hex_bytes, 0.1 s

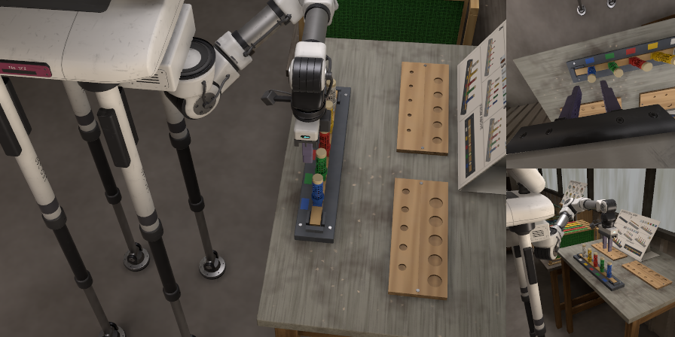R 31 1252 1042, 0 100 0, 15 0 99, 36. Base. Camera 2352, -6 78 62, 100 7 0

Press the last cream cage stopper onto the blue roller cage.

done
